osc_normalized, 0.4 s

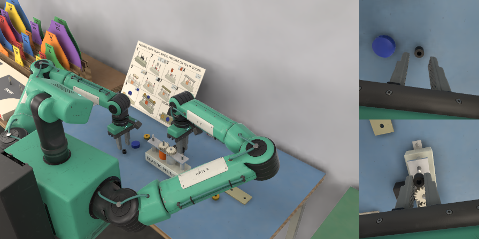R 469 -175 1002, 0 0 -100, -99 17 0, 17. L 450 114 898, 0 0 -100, -99 17 0, 32. Base. Camera -426 -755 1924, 67 44 -59, 55 -83 0

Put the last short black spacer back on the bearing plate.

[-0.001, -0.003, -0.041, 0.000, 0.000, 0.000, 0.79, 0.001, -0.002, -0.130, 0.000, 0.000, 0.000, 0.42, 0.000, 0.000, 0.000]
